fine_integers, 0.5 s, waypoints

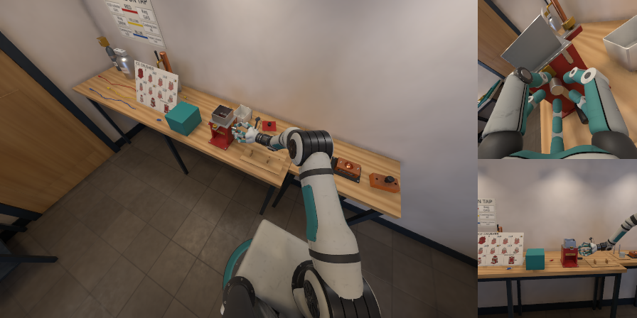R 597 578 125, 10 98 -17, -5 -17 -98, 43, tips 0 -30 147, 28 -9 146, 17 24 147, -17 24 147, -28 -9 147. Base. Camera 4 225 839, 48 27 -83, 50 -87 0
59700,57762,12548,-17408,1120,-524,4341,0,-2970,14658,2829,-905,14616,1722,2423,14672,-1746,2400,14657,-2823,-934,14665,0,0,0

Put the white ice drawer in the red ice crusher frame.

59801,54457,16406,-17409,1119,-525,4294,0,-2888,14585,2855,-925,14625,1704,2426,14596,-1769,2411,14670,-2863,-897,14597,-1,1,-1
